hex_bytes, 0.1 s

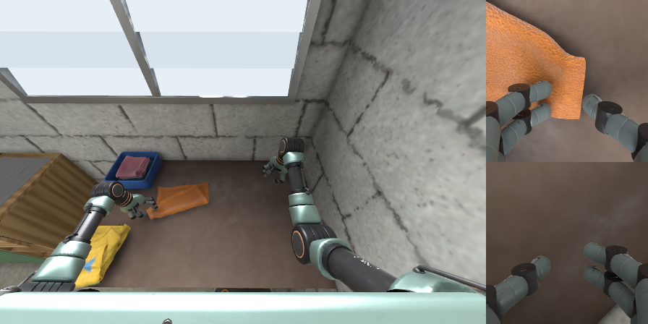R 138 651 447, -17 98 10, -69 -19 70, 29, tips 0 -24 146, 12 23 147, -12 23 147. L -448 742 315, 13 98 12, -73 17 -67, 28, tips 0 23 145, 12 -22 147, -12 -22 147. Base. Head 0 50. Camera 768, 0 77 64, 100 0 0

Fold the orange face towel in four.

800800800800800800C3D80080080080080080080080080080A806802800800800C80800800800800800800800800800800800800800800
